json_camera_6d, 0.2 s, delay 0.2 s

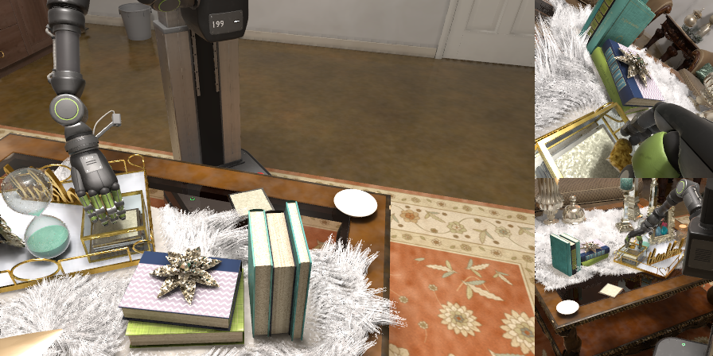R -336 60 884, -2 80 60, 56 51 -66, 60, tips 16 12 114, 25 88 113, 6 88 114, -11 89 111, -28 88 95. Camera 1221, 2 -80 -60
{"arm": {"position": [-0.336, 0.060, 0.884], "rotation": [0.831, -0.319, 0.455, 0.555, 0.509, -0.657], "gripper": 0.060, "thumb": [0.016, 0.012, 0.114], "index": [0.025, 0.088, 0.113], "middle": [0.006, 0.088, 0.114], "ring": [-0.011, 0.089, 0.111], "little": [-0.028, 0.088, 0.095]}}

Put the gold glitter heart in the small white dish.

{"arm": {"position": [-0.337, 0.063, 0.887], "rotation": [0.831, -0.321, 0.454, 0.556, 0.508, -0.658], "gripper": 0.060, "thumb": [0.017, 0.012, 0.114], "index": [0.025, 0.088, 0.113], "middle": [0.006, 0.088, 0.114], "ring": [-0.011, 0.089, 0.111], "little": [-0.028, 0.088, 0.096]}}
